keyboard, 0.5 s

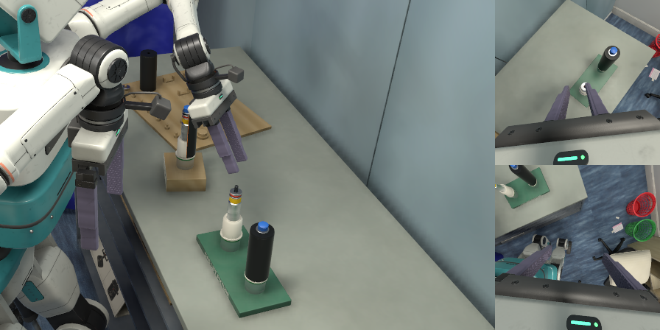R -156 713 883, 0 100 0, -12 0 -99, 128. L 60 873 1288, 43 89 -16, -35 0 -94, 40. Base. Camera 1864, 5 56 82, 100 -10 0

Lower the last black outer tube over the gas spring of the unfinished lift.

L> a15 r2 w138 q4 z5
